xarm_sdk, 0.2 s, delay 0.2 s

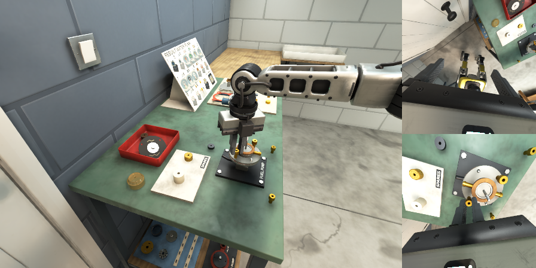R 454 -309 101, 0 0 -100, -24 -97 0, 14. L 380 136 458, 0 0 -100, 0 -100 0, 110. Base. Head -25 36. Camera 119 -37 460, 73 -34 -59, -42 -91 0
right.set_servo_cartesian([454.2, -308.6, 101.2, -180.0, 0.0, -13.7])
right.set_gripper_position(107)
left.set_servo_cartesian([380.0, 135.7, 457.8, 180.0, -0.1, 0.0])
left.set_gripper_position(850)
base.move(0.0, 0.0, 0.0)
head.move(-25.0, 36.0)

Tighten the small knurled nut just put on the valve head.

right.set_servo_cartesian([454.4, -308.6, 101.2, -180.0, 0.1, -56.7])
right.set_gripper_position(0)
left.set_servo_cartesian([380.3, 135.7, 457.4, 180.0, -0.1, 0.0])
base.move(-0.1, 0.0, 0.0)
